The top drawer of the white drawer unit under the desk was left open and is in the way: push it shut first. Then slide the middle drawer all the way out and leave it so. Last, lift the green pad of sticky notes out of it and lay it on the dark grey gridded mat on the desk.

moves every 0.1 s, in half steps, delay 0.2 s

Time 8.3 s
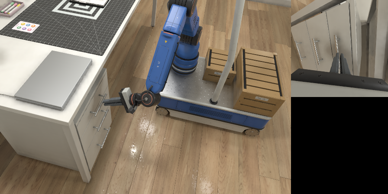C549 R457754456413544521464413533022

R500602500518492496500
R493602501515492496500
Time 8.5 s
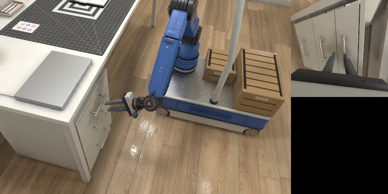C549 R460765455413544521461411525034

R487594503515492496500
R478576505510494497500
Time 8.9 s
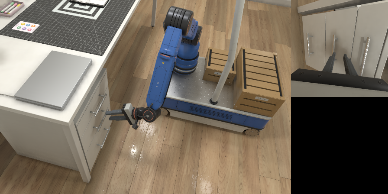C549 R459784455413543521459410513034

R457528511
R463518508
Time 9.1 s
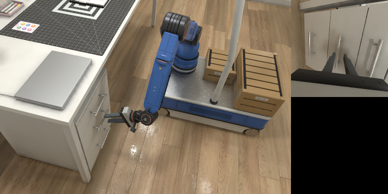C549 R454792456413544521457410510034

R475510507
R488504504
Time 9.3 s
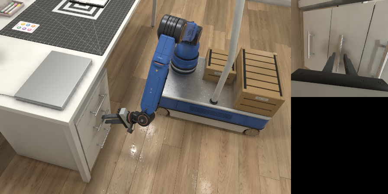C549 R451795457413544521457410510034

R496498501
hold
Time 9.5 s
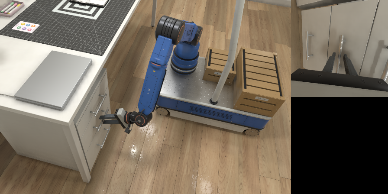C549 R448796458413544521457410510034

R500494500500500500466
hold
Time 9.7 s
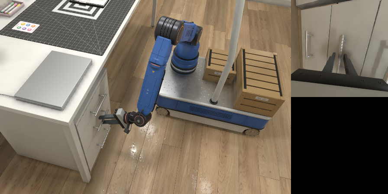C549 R447797458413544521457410510034

hold
hold
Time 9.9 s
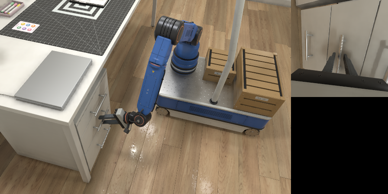C549 R447797458413544521457410510034

hold
R501494502
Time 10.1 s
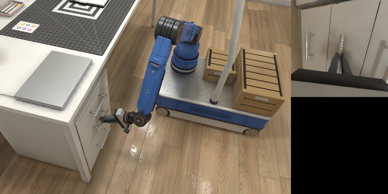C549 R447797458413544521457410510012

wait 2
R512494499
R526494495
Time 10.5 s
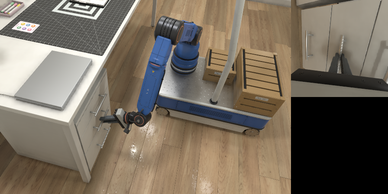C549 R447797458413544521457410510012

R554494488
R582494481498500497500
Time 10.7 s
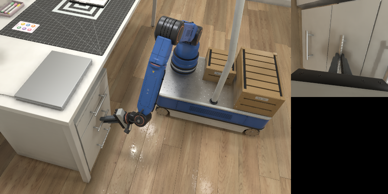C549 R448797458413544521457410510012

R605496476497500492500
R613496475494500487500
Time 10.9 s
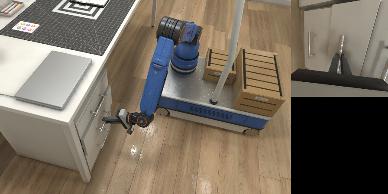C549 R453797457413544521457410510012

R617498474493500485500
R617498474493500485500
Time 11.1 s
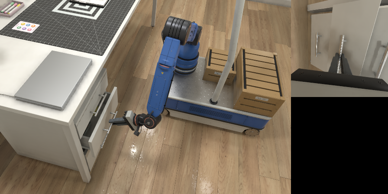C549 R465797454414547521454412510012

R617498474493500485500
R615498475492500483500
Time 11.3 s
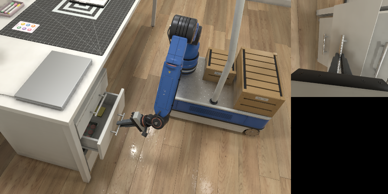C549 R477797451417552521449415511012

R615498475494500482500
R617500474494500482500
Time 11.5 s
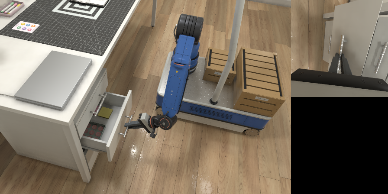C549 R489797448420556520445417512012

R618500476495500484500
R618500476494500482500
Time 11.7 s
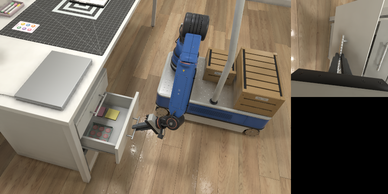C549 R504797444424562519439422514012

R618500476492500481500
R617500477494500482500
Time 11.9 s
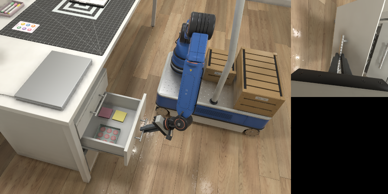C549 R513798442426565518437424514012

R614500477495500484500
R610500477495502484500
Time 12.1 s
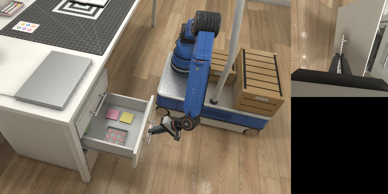C549 R528798438431571516431429516012

R598500482
R583500486498500494500
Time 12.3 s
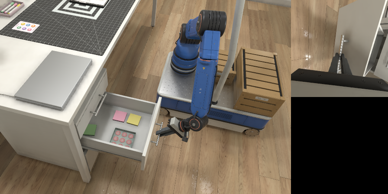C549 R540798435435574516427433517012

R565500489498500497500
R552500492
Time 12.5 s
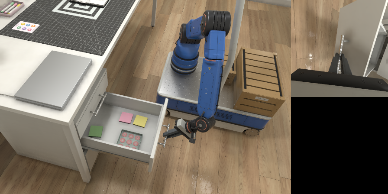C549 R547798434436575516427434517012

R540500496
R534500498
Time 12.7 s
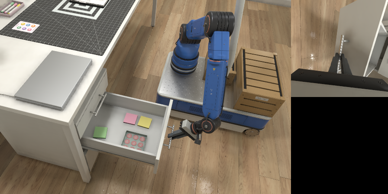C549 R553798432437576515426435517012

R527500499
R523500500
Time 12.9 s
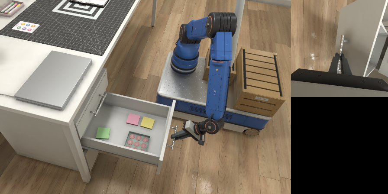C549 R558798431437576515426435517012

R515500503
hold
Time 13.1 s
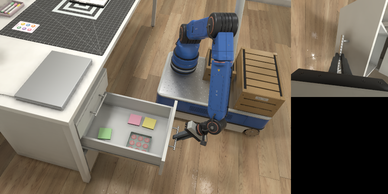C549 R559798431437576515426435517012

hold
R512500503499502498516
